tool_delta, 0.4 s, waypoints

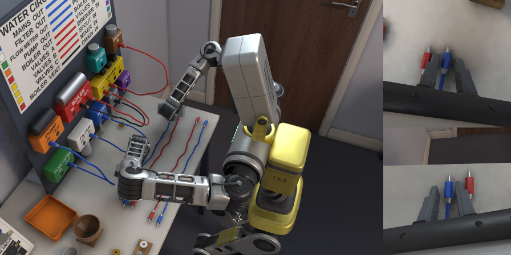R -53 1247 1215, 9 70 70, 99 0 -13, 27. L -216 1247 760, -21 77 -61, -94 0 33, 27. Base. Camera 1265, 1 75 66, 100 -2 0

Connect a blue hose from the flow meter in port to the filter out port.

R500500500500500500494 L500499500500500500494 B500500500
